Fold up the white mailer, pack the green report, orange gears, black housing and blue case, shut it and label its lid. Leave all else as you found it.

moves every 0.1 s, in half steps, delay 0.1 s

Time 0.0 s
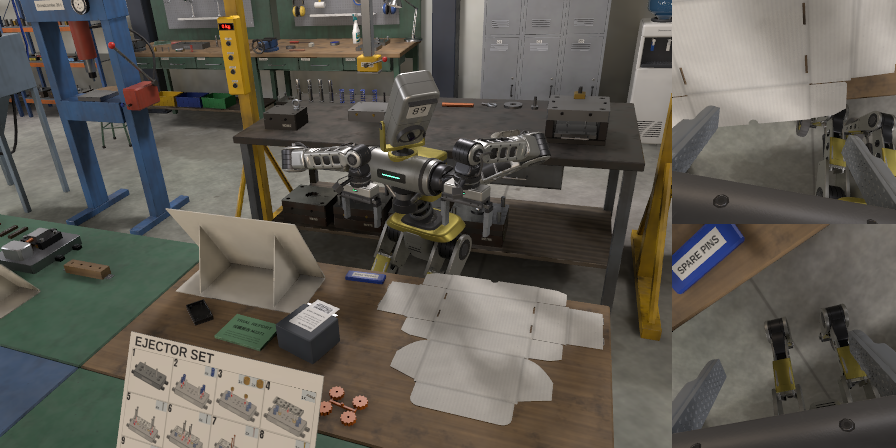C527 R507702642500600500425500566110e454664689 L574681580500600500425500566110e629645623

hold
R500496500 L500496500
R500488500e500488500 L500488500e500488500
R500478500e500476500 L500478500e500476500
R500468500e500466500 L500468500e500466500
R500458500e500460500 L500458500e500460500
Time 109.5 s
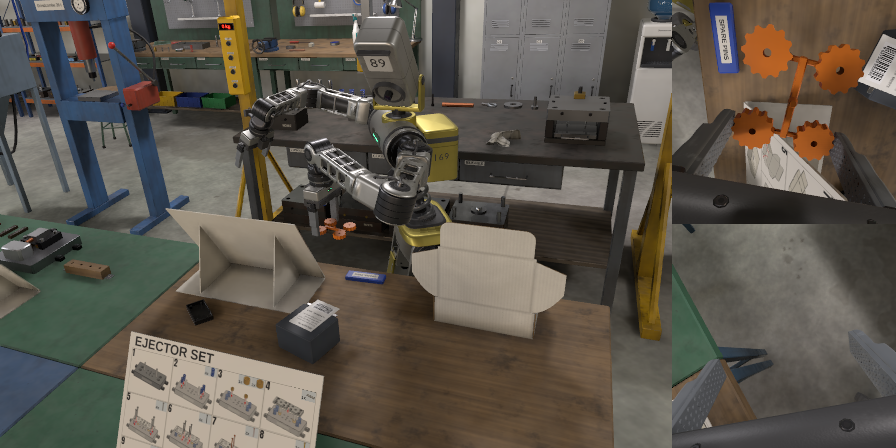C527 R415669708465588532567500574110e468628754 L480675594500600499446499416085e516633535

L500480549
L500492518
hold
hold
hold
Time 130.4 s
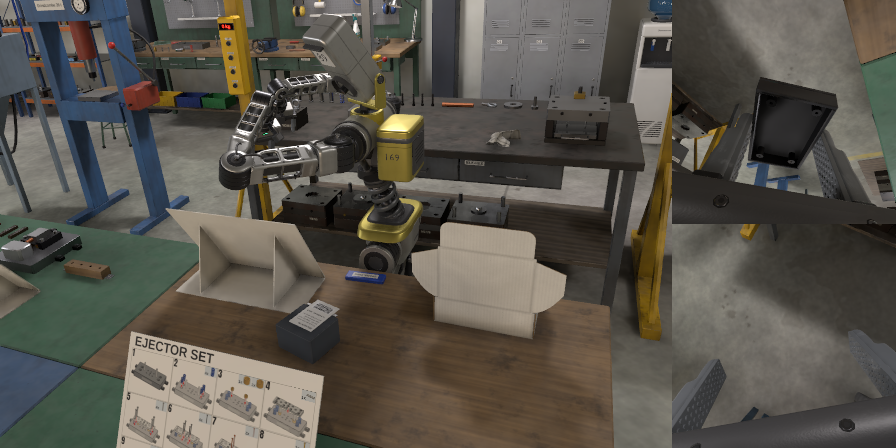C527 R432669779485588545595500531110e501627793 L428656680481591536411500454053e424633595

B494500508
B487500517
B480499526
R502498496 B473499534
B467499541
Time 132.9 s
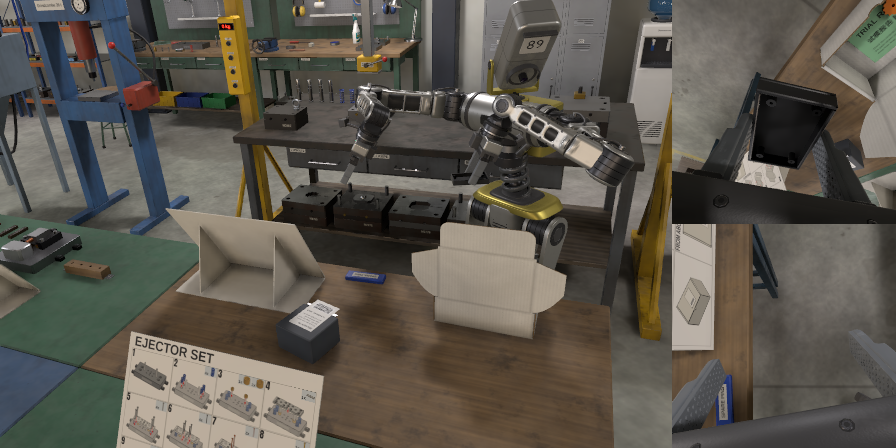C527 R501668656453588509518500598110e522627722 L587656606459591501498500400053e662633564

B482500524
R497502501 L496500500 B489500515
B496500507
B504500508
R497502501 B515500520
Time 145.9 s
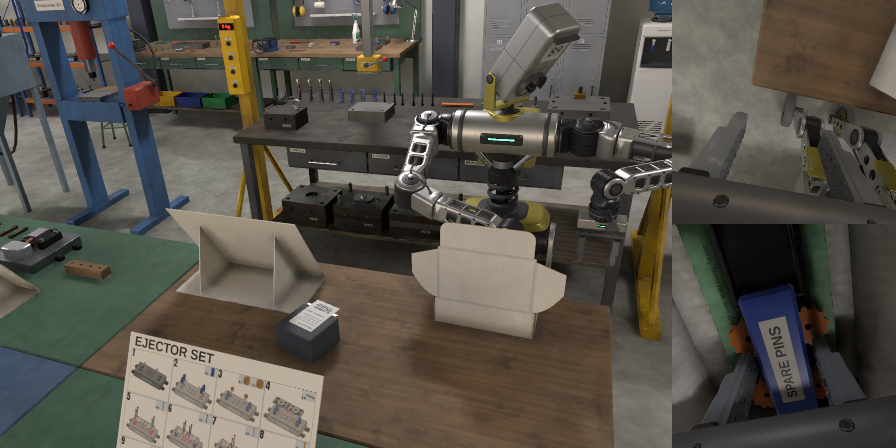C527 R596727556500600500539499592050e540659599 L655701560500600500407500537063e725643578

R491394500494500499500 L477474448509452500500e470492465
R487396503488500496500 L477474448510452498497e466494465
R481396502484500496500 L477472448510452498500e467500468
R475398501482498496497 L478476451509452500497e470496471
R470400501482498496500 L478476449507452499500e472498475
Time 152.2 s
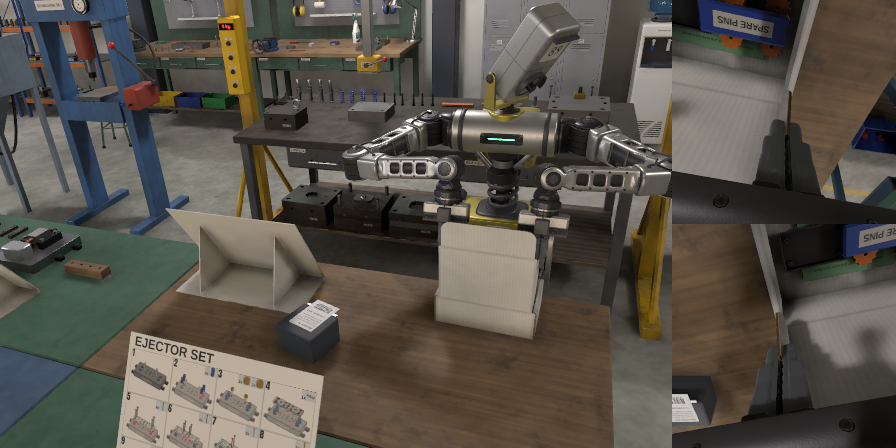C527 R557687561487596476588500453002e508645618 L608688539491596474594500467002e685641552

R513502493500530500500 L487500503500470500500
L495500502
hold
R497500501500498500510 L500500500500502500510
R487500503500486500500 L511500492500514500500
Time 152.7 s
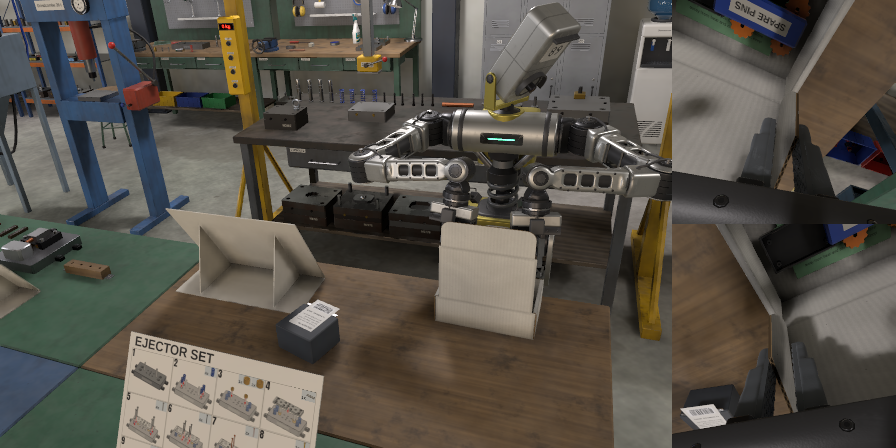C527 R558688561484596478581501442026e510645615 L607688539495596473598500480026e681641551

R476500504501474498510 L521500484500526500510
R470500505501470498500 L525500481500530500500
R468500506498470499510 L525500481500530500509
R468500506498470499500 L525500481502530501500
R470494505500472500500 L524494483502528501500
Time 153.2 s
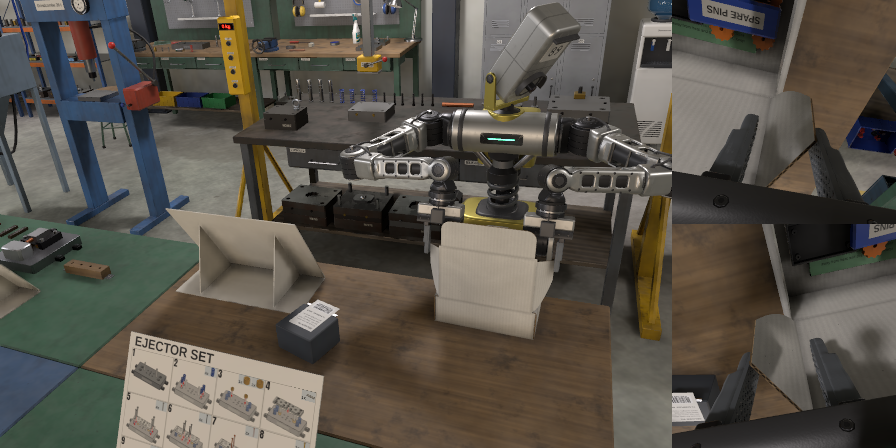C527 R551688562491596474594500466046e503645624 L613688535488596476589500454046e691642554

R482466504501484498500 L514458489505514498500
R493438501503496495500e496490504 L504418497509500496500e487458496
R490434497508504484500e497468501 L496402504510494494500e473450491
R481448493516508472500 L491402509513492493500e464450491
R466470488516510468500 L487404513513492493500
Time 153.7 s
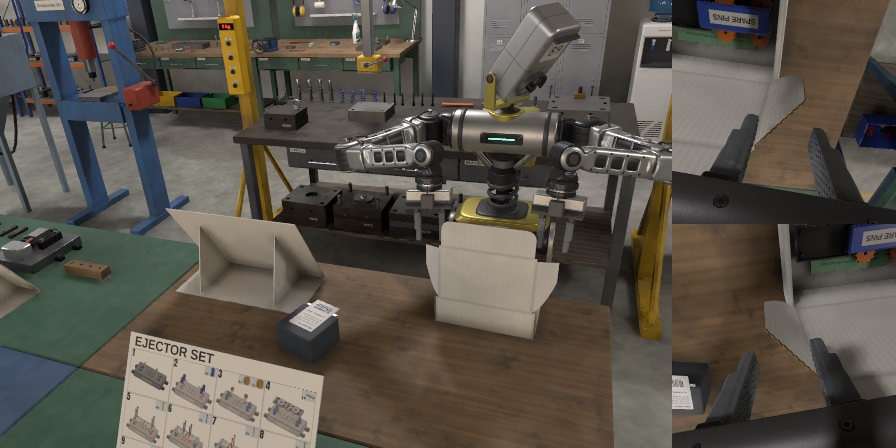C527 R546674562504598480595490470046e501639627 L614668534490598484588501452046e688632553

R454490484515510470500 L477408515511494492477e451440496
R454500484512508475500 L453430510513494493500e436432499
R464500487510506480500 L432452502512494495475e419436502
R479502492506504487500 L419478496510494494500e408462501
L417498492510494494500e405486502
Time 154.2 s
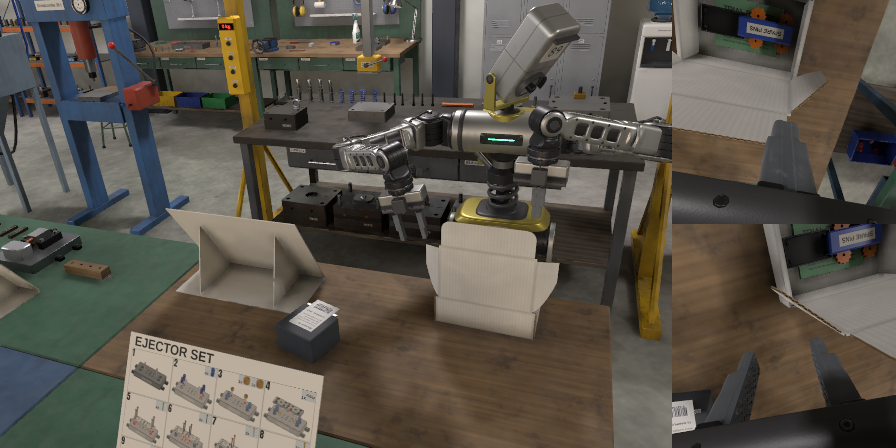C527 R537673558524596490588474462046e500641629 L600651536497600495590500457000e669617552

R500500500 L424506491509494496500e412496505
L439506492506496496500
L466504496
L489504499
hold
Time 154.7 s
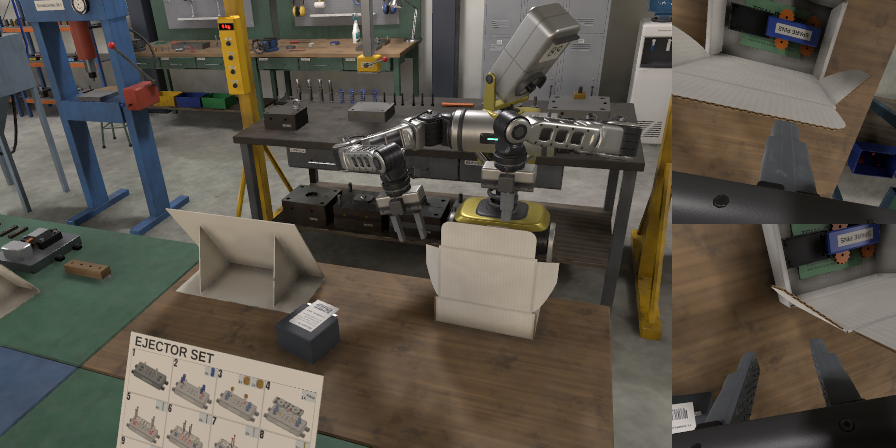C527 R536673558524596490588474461046e500641629 L587652534501600500591499460000e653616554

hold
hold
hold
L500510500
L499522502
L498526504500502500500
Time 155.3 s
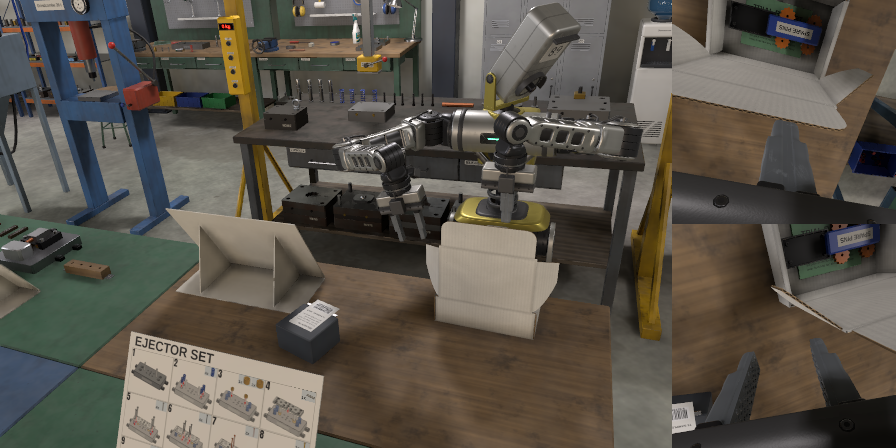C527 R537673558524596490588474461046e500641629 L587654534500600500591500460000e654617553

L499524506
L508516520
L518508536
L521510544
L521514544
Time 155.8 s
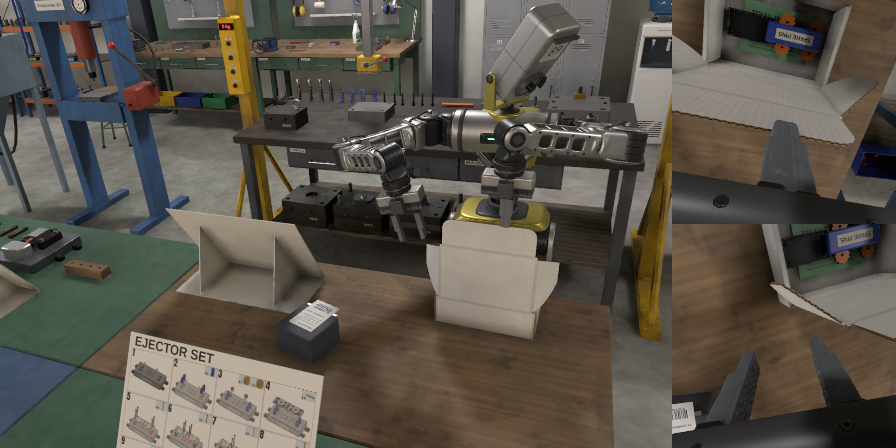C527 R536673558524596489588474461046e500641629 L588657539500600499591500459000e657619552

L522520542
L520526541
L519534538
L517542533
L514554525
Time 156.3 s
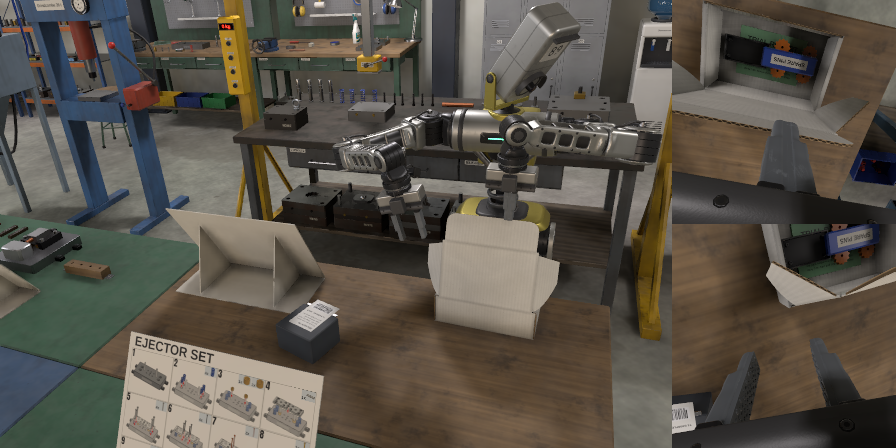C527 R537673559524596489588474461046e500641629 L594661552499600499591500459000e665620551

L511562519
L507558513
L504554509
L502554501
L499552493
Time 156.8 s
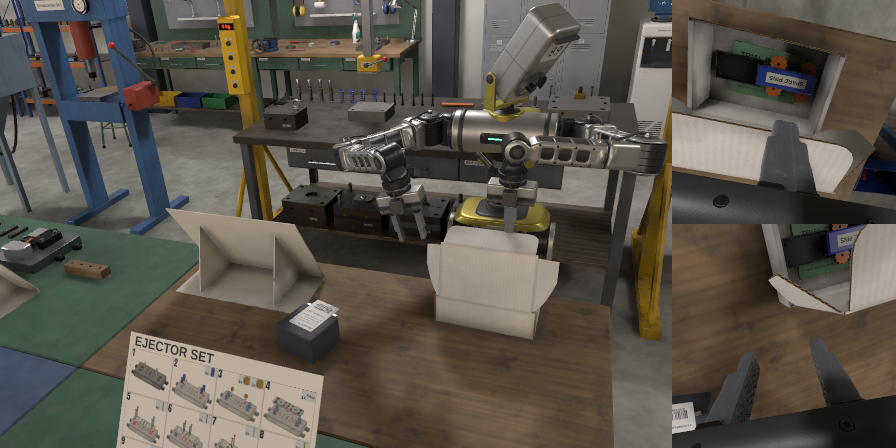C527 R537673558524596490588474461046e500641629 L596673557500600500591500459000e667626550

L495550484
L494546481
L496530487
hold
hold
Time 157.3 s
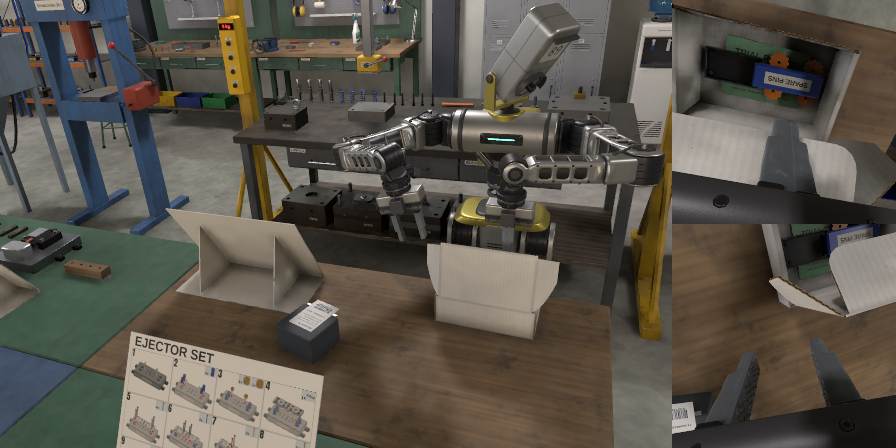C527 R536673558524596490588474461046e500641629 L595684554500600500591500459000e667631549

L505498503500500500500
L530480517501500503500
L558462527504500506500
L580464506504500509500
L587472478505500512500
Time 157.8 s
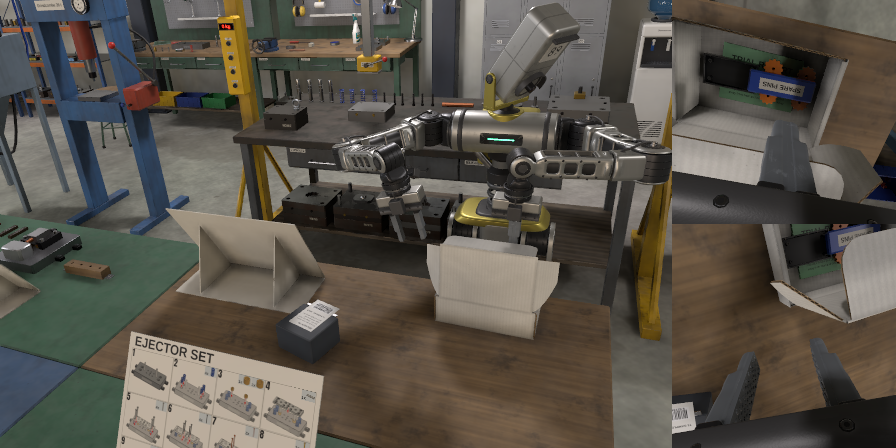C527 R536673558524596490588473461046e500641629 L601680557498600501591503459000e674630550

L587480461507500513500e610504530
L582484452507500513500
L555486434507500513500
L524492416507500513500
L496496409507500513500
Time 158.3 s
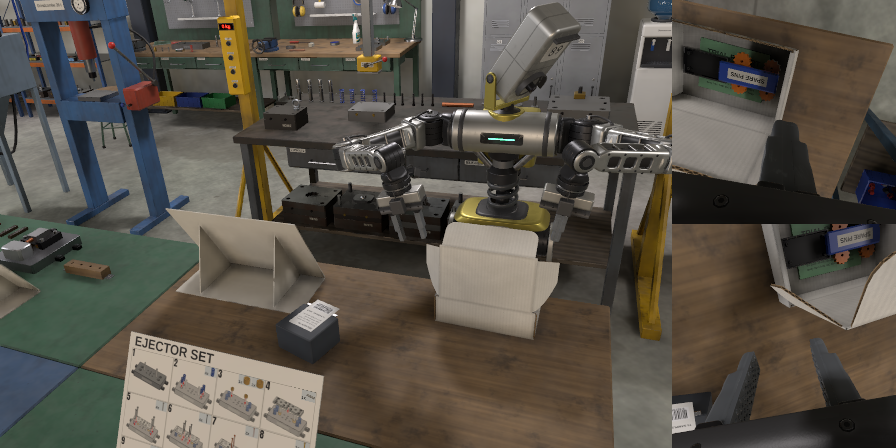C527 R537673558524596489588474461046e500641629 L623674543484598507590518459000e700632558

L484498411505500512500
L481500421503500508500
L484500438
L488500465
L495500488
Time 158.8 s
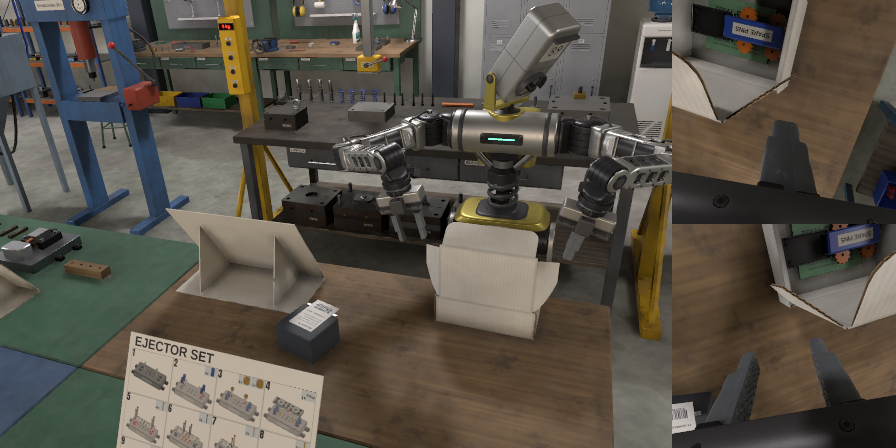C527 R537673558524596490588474461046e500641629 L620674523477597511588526460000e693634554

hold
hold
R501530503500500500460 L502530501
R501560507500500500460 L503558504
R504570509502502501468 L500568504
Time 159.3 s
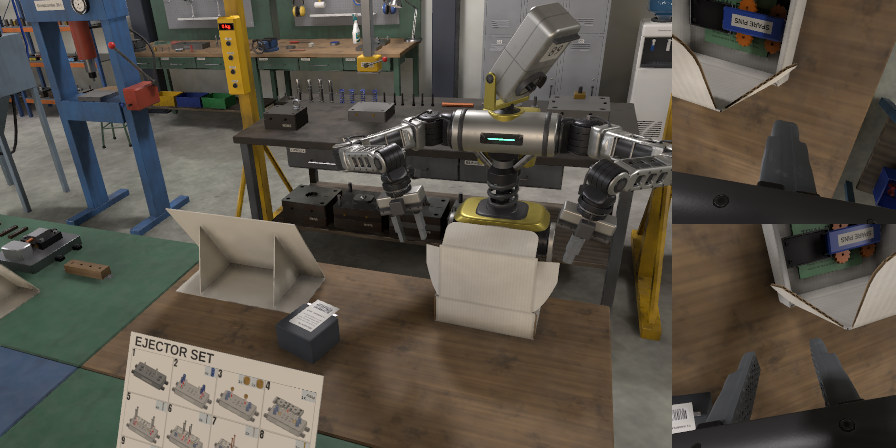C527 R537678559524596490588474461017e499644630 L620678522477597511588525460000e693636554

R510562507 L496558509
R523542503 L487540518
R536524500 L478522527
R541514507504498497500 L479514534503500499500e495498497
R538510514509498496500 L486512538508502497500
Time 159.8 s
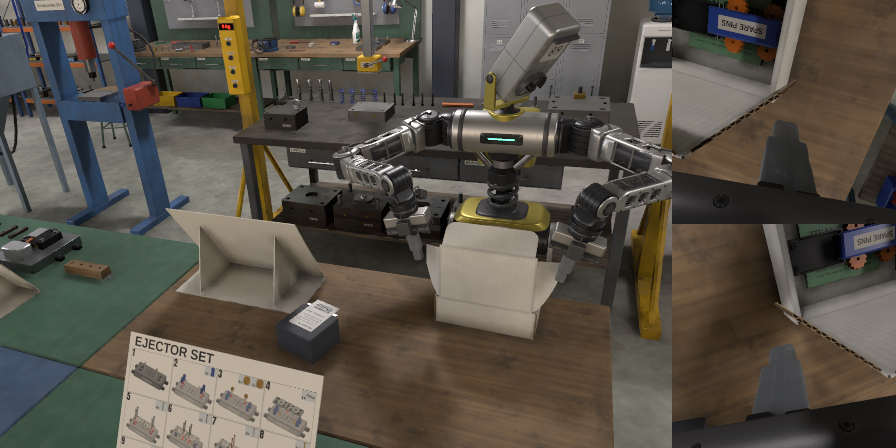C527 R542689560524597490588474460000e500648630 L617690526477597511588525460000e693640554

R536512513514496494500 L485512535514504494500
R536516504517494493500 L480516530520504492500
R535520497518494491500 L474520525520506492500
R534524495515496492500 L473522522517506493500
R527528509500500500500 L489528526500500500500
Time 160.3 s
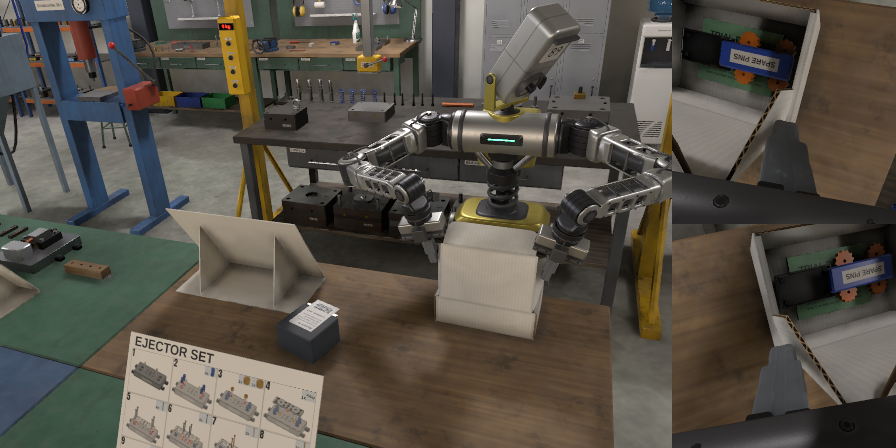C527 R552694562530595505588474461000e505652622 L611694535484595526588526460000e684642551

R521532526482506509500 L506534532480494508500
R518532536471508513500 L515534537471492513500
R516530535469508513500 L513530536470490514500
R515530532469510513500 L513532533470490514500
R516534530469510513500 L513534531470492516500
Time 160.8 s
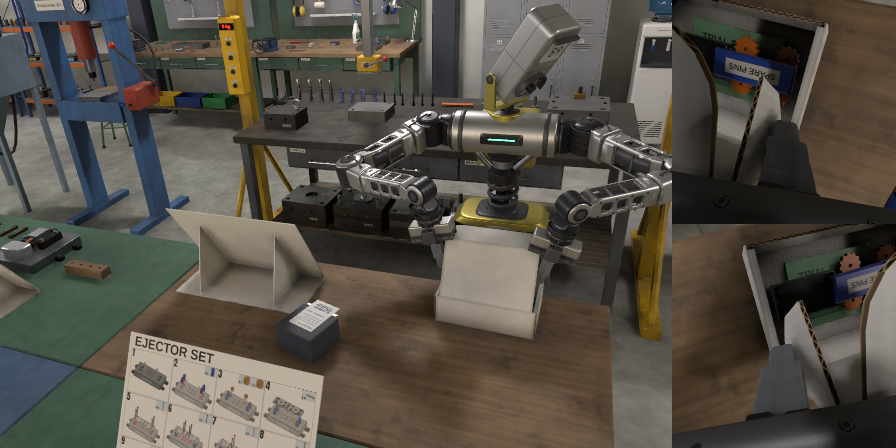C527 R557701568522597488588475461000e500655631 L613701543476597508588525461000e695644555

R515538528469508513500 L513538529468492515500
R513538522472506511500 L510538525471492513500
R509522513484504505500 L504524515484496510500
R503508504495502502500
hold
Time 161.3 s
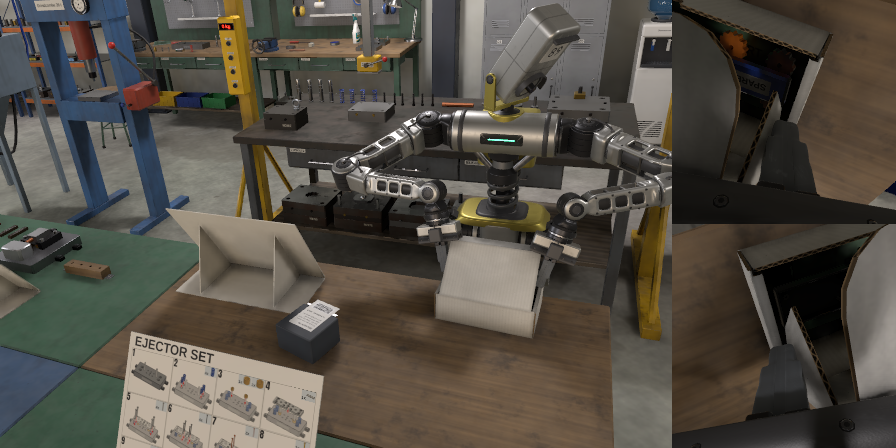C527 R560710575510592462588474460000e498660640 L615710550464592482588526460000e706648561

hold
L525466490
L548434484499504497500
L539430493500524496500
L520444505502544492500e513468509
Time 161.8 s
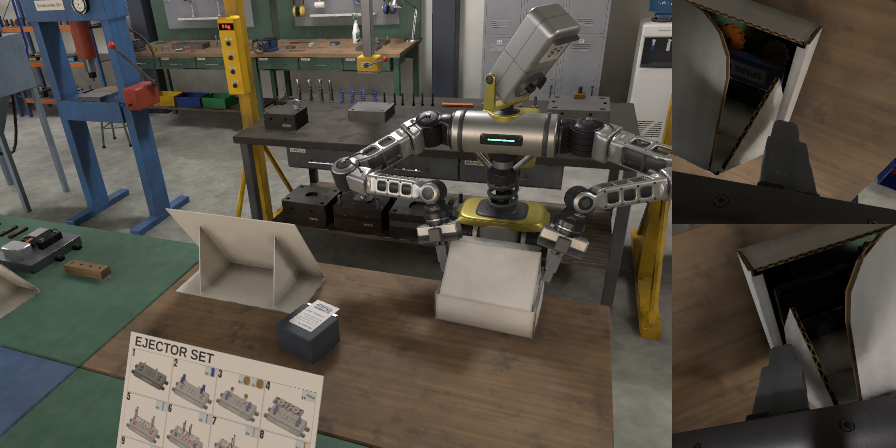C527 R560710575510592462588474460000e498660640 L622701548465592483587525457000e713643566

R500502500500500500500 L510450507502550487500
L509450509502552487500
L510450512501552489500
L506450514501552489500
L494456517502552487500
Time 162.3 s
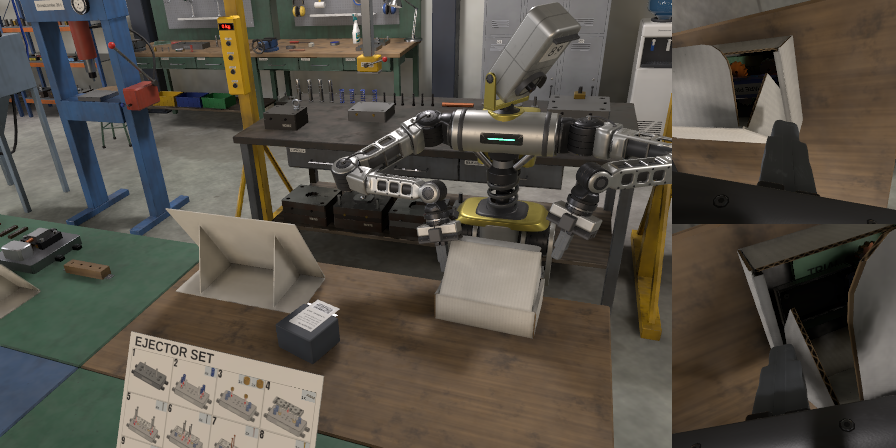C527 R560710575510592462588474460000e498660640 L625687551471596500559518421000e711637564

L481462520502552487500
L469478522501552489500
L457492523503552490525e433486464
L453500523504552488500
L453500523501550489540
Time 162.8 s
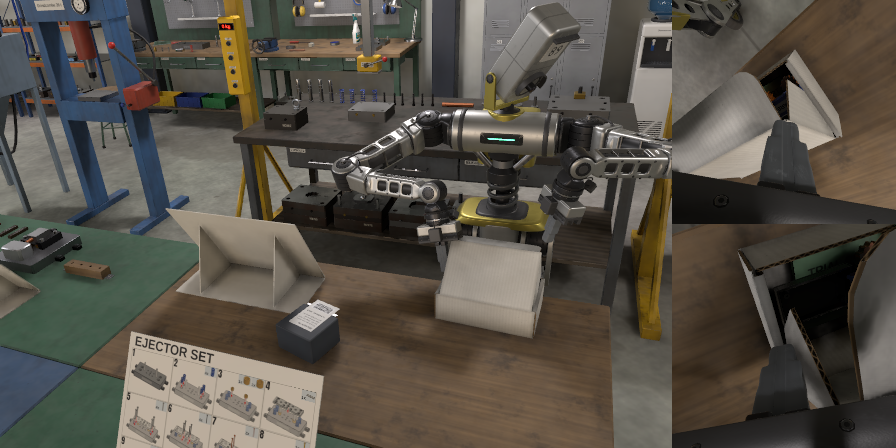C527 R560710575510592462588474460000e498660640 L617680557485598513516516402023e694633555

L453500523501550489531
L453500523501552489538
L453502523501552489500
L453506523501548489511
L455524522501534494500
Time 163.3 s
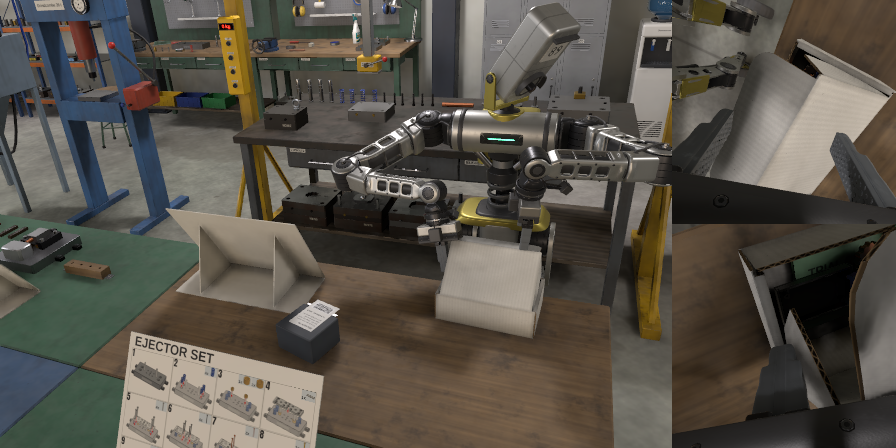C527 R560710575510592462588474460000e498660640 L605680563502598518473517405087e676632550

R498500499 L459546520502520496500
R492494503 L475562510
R484490505503500499500 L492562503500502500500
R487500496521496495500 L500538500
R490512484539494488500
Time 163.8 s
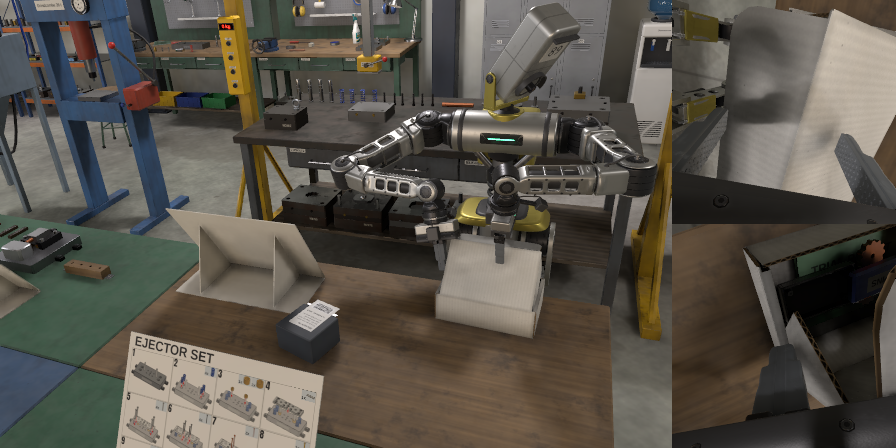C527 R558709575511593465588475460000e497658640 L597693567509598518457520412096e663638549

R496514478548492484500
R497516479546492485500 L500502500500500500500
R500526487529494492500
R500530496e509504487
R499520502 L501500503
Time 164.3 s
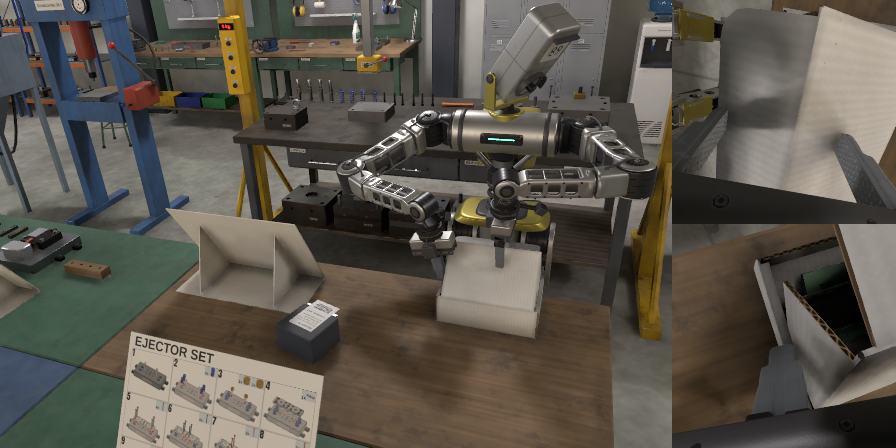C527 R557714571523597499588479458000e502659630 L597694566508598517457519412096e664638549

R497512501500502500500
hold
hold
L499510497488494505486
L497518492477488511477e513490500
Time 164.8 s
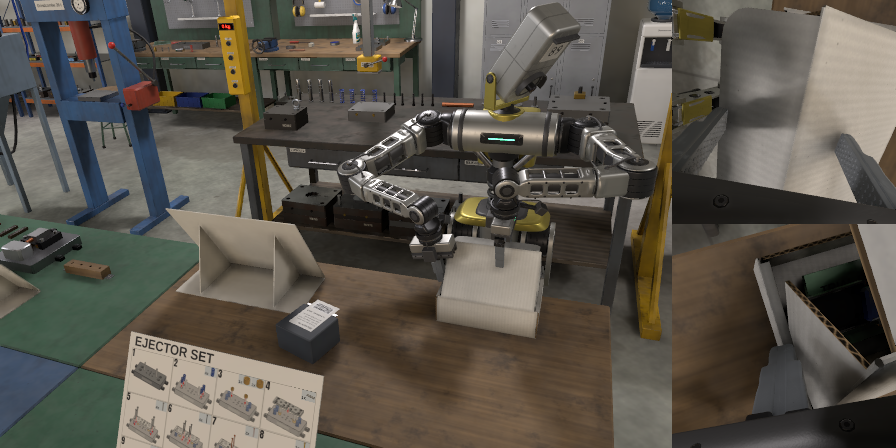C527 R557714571523597499588478458000e502658630 L597694566507599515458517411096e664638549

L497520492470492514500
L497518492468498515491
L496514489466500514500
L495514488464500513489
L496514487463500515500
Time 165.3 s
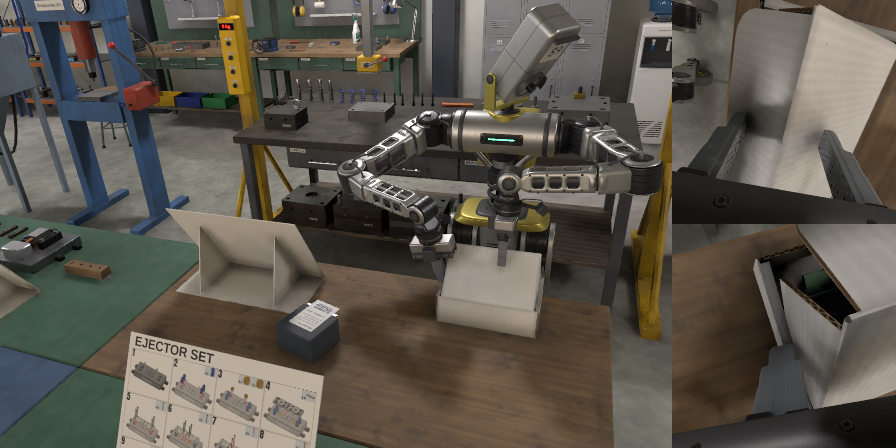C527 R557714571523597499588478458000e502659630 L596698565495599489461488408065e667636549

L493510487468500515500
L496506491479500510500
L496506494
L499514497489500504500
L502522501481498506500
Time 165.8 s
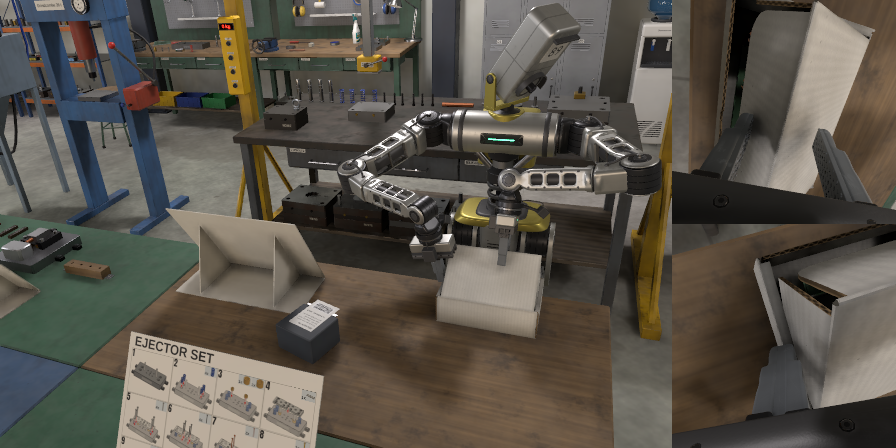C527 R557714571523597498588478458000e502659630 L595700563486593467464464414054e667636549

L504526506479498507500
L504526506480500508505
L504526506485500508500
L504524506489500504500
L501516503
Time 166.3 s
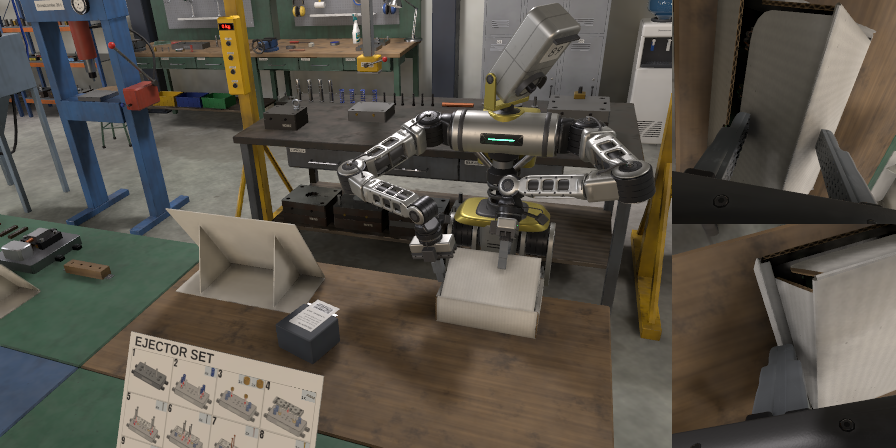C527 R557714571523597498588478458000e502659630 L596706566479584451468446422060e662642549

L500510500500500500500
hold
hold
hold
hold
R487478512 L502504505512500495511
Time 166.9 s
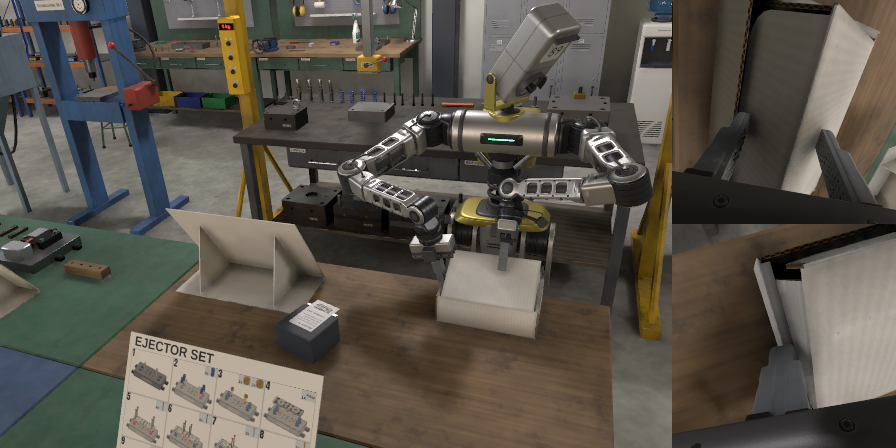C527 R557714571523597498588478458000e502659630 L597707566478583449468445423060e662643549

R476446526 L505504512521500490523
R471434544 L506502514523500489500
R472442560 L507502517523500489512
R472448564 L508504520523500489500
R474454561 L507504517522500491504
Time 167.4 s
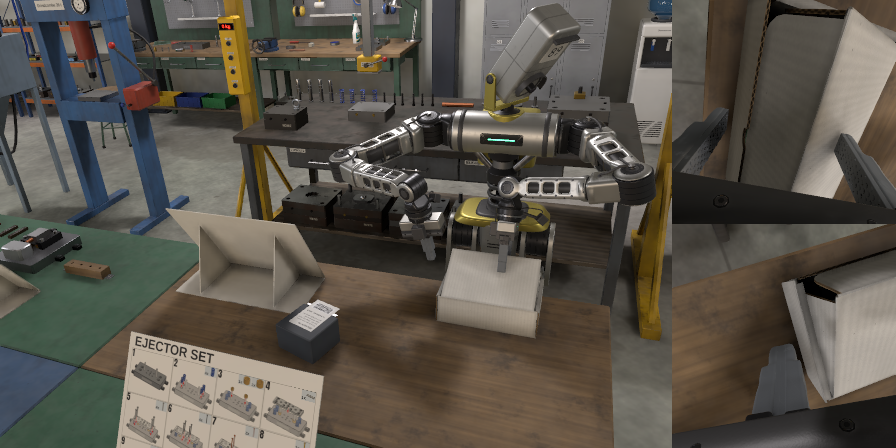C527 R551701582523597499588479457000e496653638 L598708569486593465464462415096e664642549

R485472539 L507512517522500491500
L506518514521500490500
L505524512517500493500
L504526509513500496500e502508501
R500500500 L504528506
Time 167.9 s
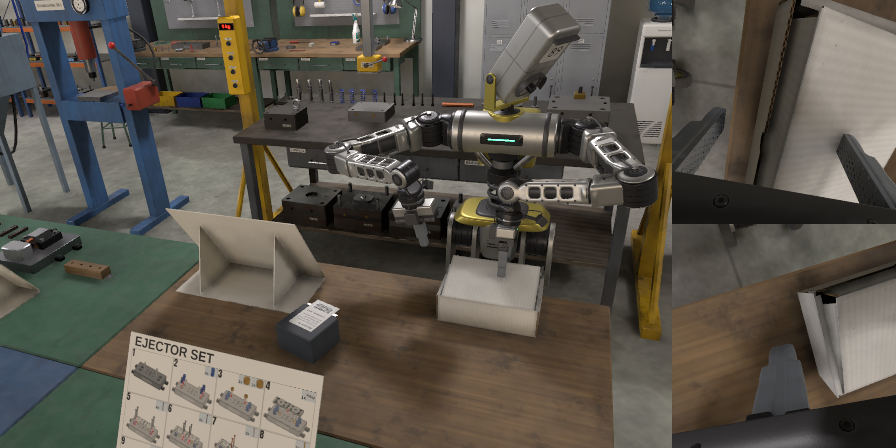C527 R548695588523597499588479457000e493649646 L599712573492598482462481409100e666644549

L503528504504500497500
L504526502
L502522501
hold
L502502501
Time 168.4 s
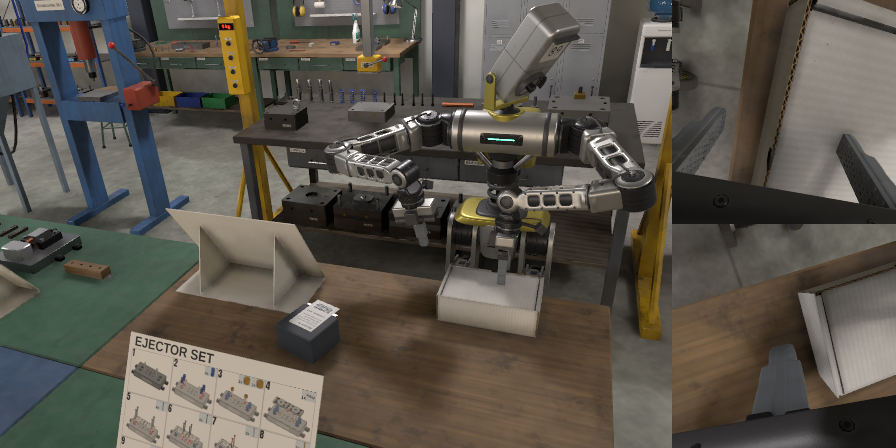C527 R548695588523597499588479457000e493649646 L600717573493598483462482409100e665646550

L510478507
L517450515
L519432516
L517436515
L512462508
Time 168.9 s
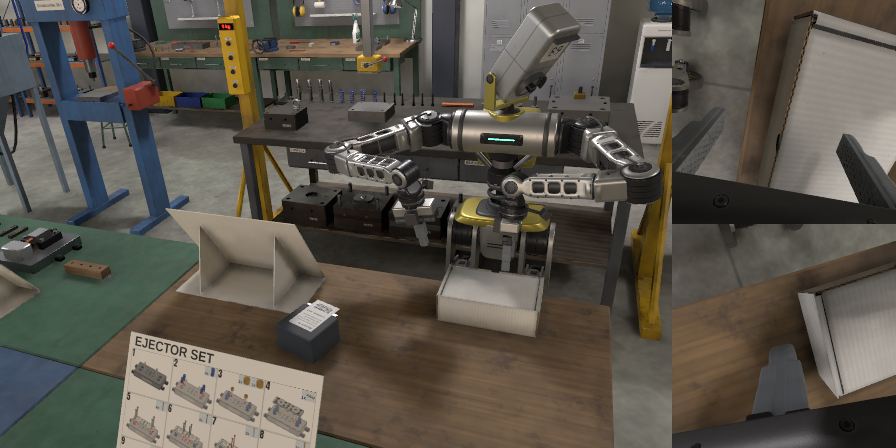C527 R548695588523597499588479457000e493649646 L604704577493598484462482409100e669640549

L504488502
hold
hold
R471506486504484515510 L524500492501524498500
R445512471510468530513 L551498483504546497500
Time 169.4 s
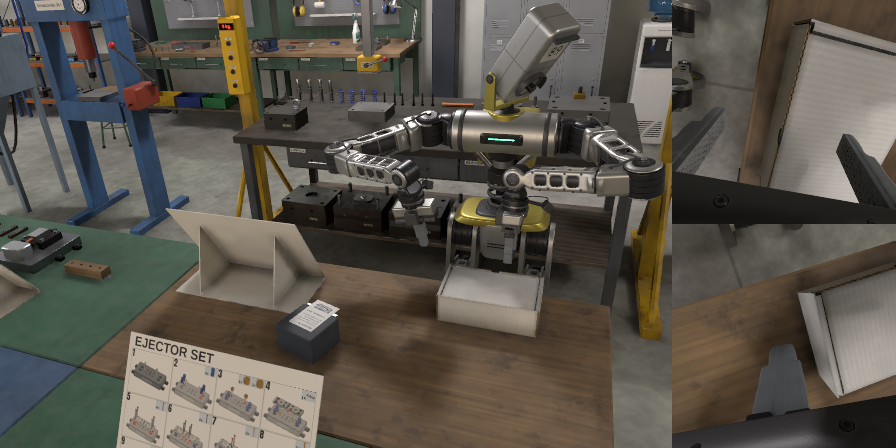C527 R547696588521598500589480459000e493649646 L604703577493599484460483410100e669639549

R437514464513464533500 L563498478504552496500
R436512463510462534506 L560500478504554496500
R432514466510462534500 L558498482504554496500
R435514465512464535506 L561498481504554496500e581486531
R435514465512464535500 L560498478504554496500
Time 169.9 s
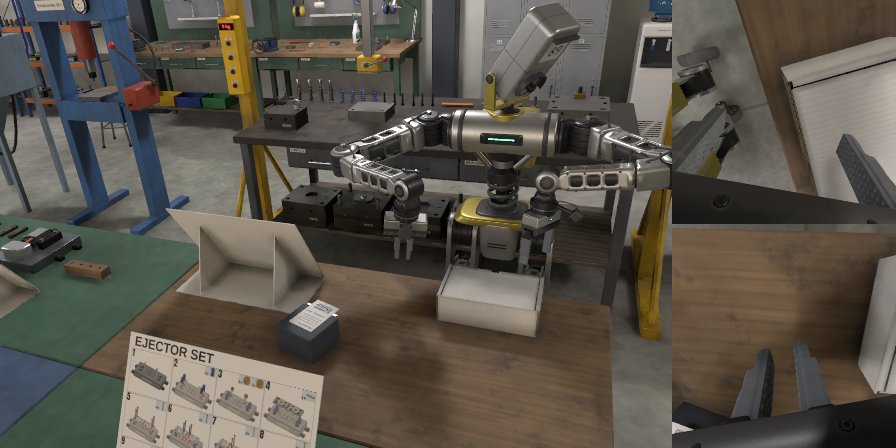C527 R529699578488599512599513492025e497647634 L621702572491599492421488440100e692637554

R435514465510462534507 L559498480503554495500
R435514465504462533500 L559500480501554494500
R435512465496464534506 L559500480501554494500
R435514465489464535500 L560498478500554491500
R435514465488462534500 L559498480500554491500
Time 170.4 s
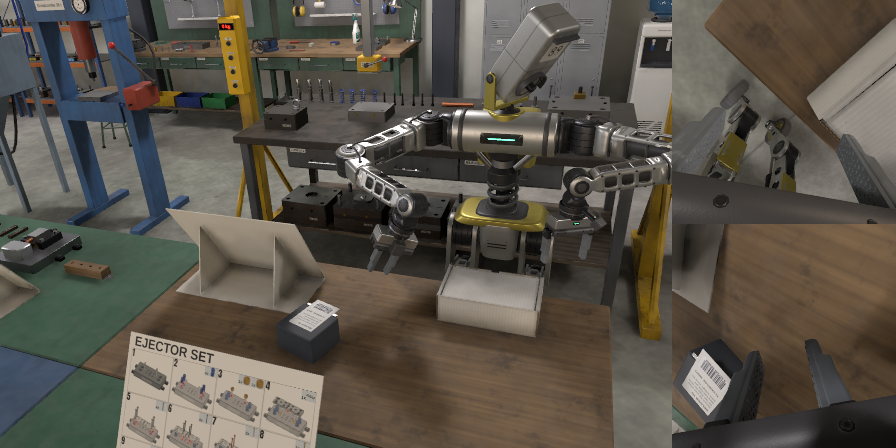C527 R510704567451587502584547528038e501645628 L639702565494600499400494492100e714636566

R435514465488462534500 L557498479501552494500
R437512464488464534500 L556498481500550496500
R438512467487464531500 L551498483498546495500
R442514469488466528500 L544500484498540495500
R449512472489470526500 L525500490500524496500
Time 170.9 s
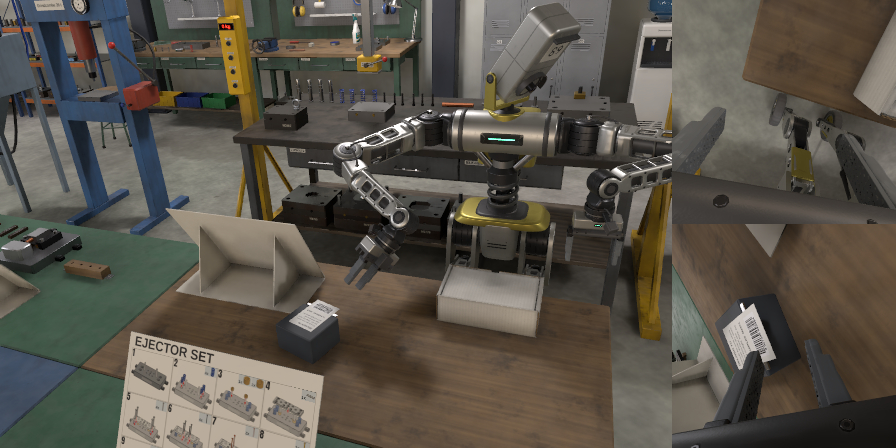C527 R494707559432569476556570544038e498646631 L653701561499600500406499533100e723637575

R458510477491476522500
R477508488496486512500
hold
hold
hold
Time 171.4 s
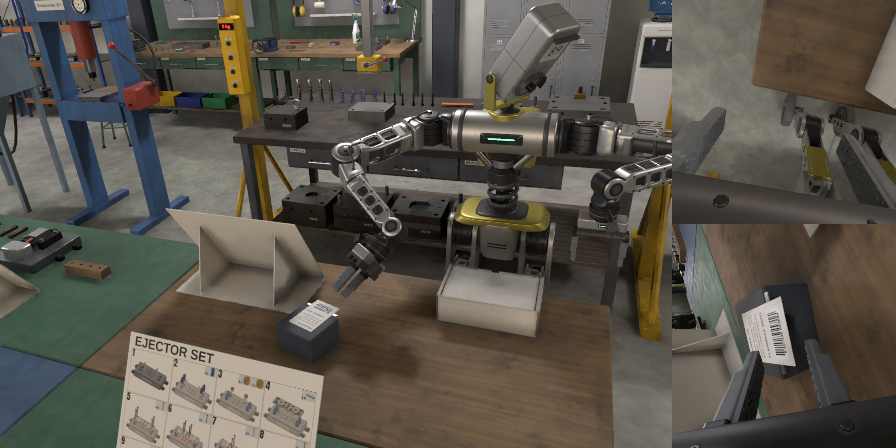C527 R487708555428559463540578548038e497647635 L655701560500600500408500539100e724637577

R480508490498500499500e501498498
R462516481e504500493
R461518480
R468516484
R473512487
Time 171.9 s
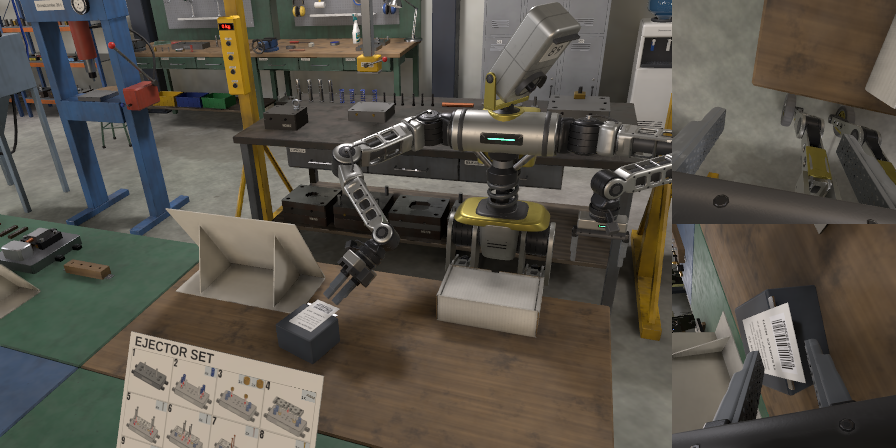C527 R479712551428559463540579547038e498648633 L655701560500600500408500539100e724637577

R479508489500500500480
R489500495
R495492497499500502468
R492488494
R498498499
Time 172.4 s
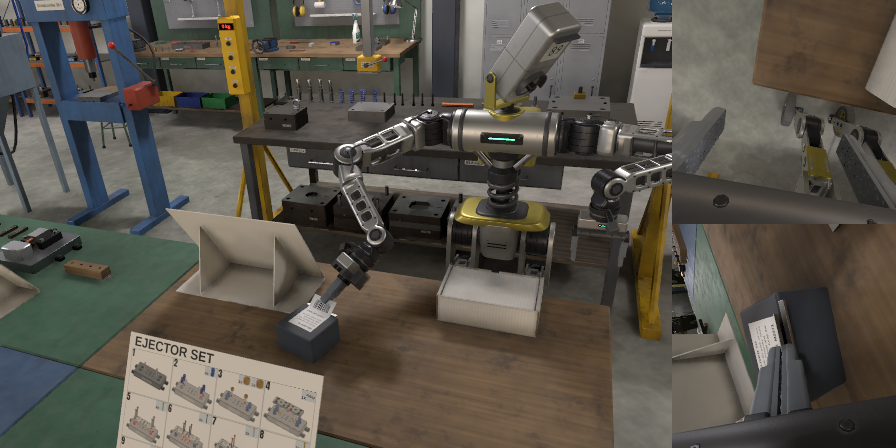C527 R476711550428559462540579547000e498648633 L655701560500600500408500539100e724637577

hold
hold
hold
R500494500
R501472503
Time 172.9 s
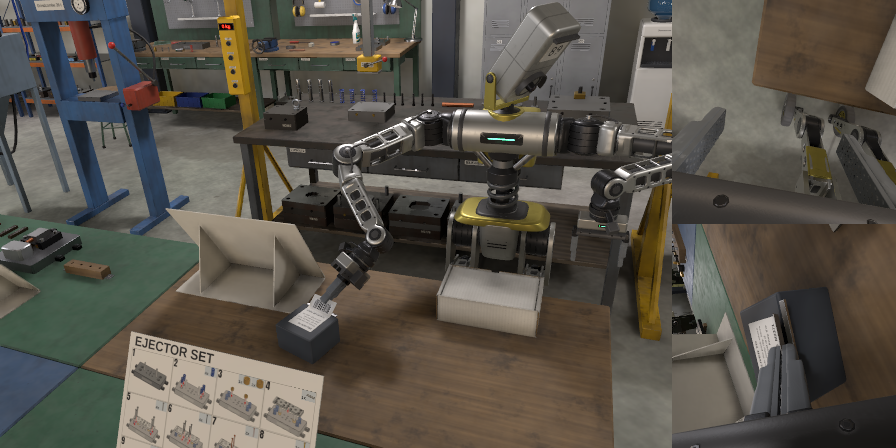C527 R476711550428559462540579547000e498648633 L655701560500600500408500539100e724637577

R504448504
R507438508
R505436507
R505436507
R505440507
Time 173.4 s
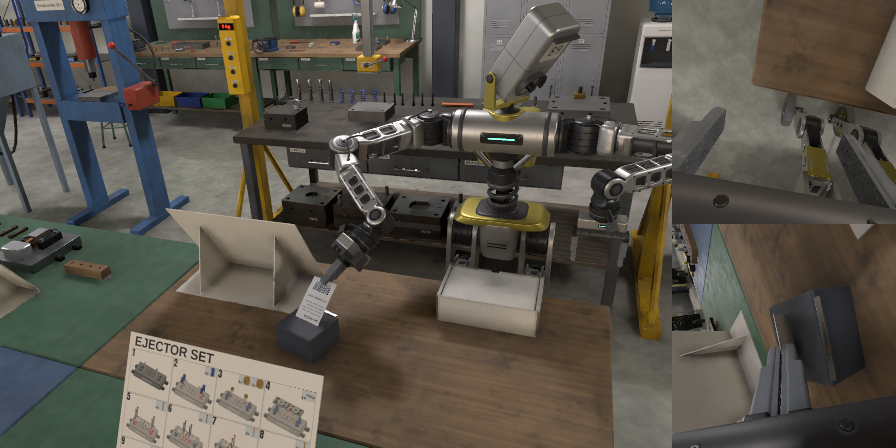C527 R478694551428559462540579547000e495640637 L655701560500600500408500539100e724637577

R504464504
hold
hold
hold
hold
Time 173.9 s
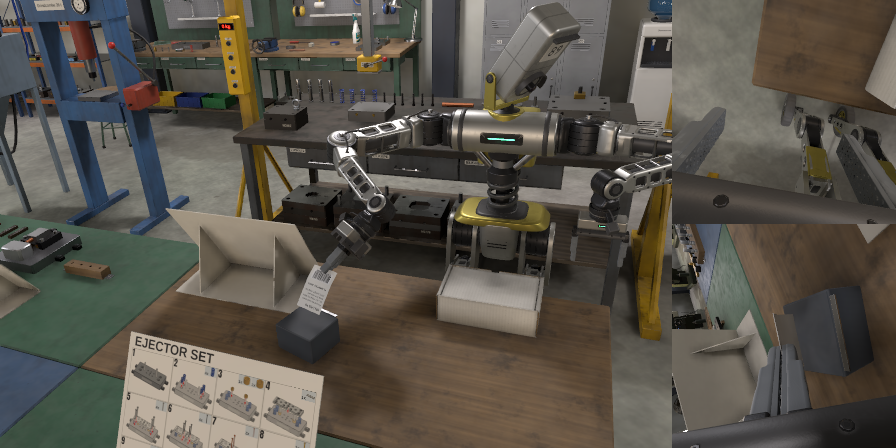C527 R478690552428559463540579547000e495639638 L655701560500600500408500539100e724637577

R529474523500498500500
R559446547500494500500
R570434557500492500500e488470538
R570438557500494500500e490470533
R572440554500494500500e495474524
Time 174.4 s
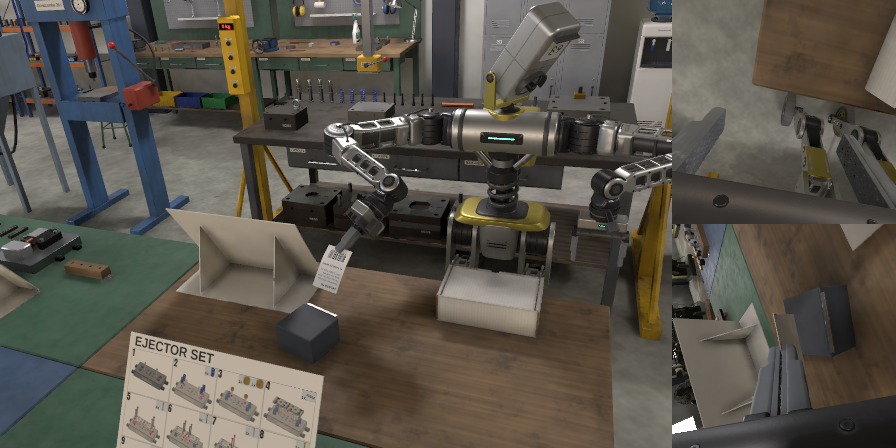C527 R492677563430558459537579549000e492633646 L655701560500600500408500539100e724636577

R576444549501494498500e498476513
R585448536502494501500e508472484
R596456519502494501500
R601470495500494500500
R604484476500492500500e545458415
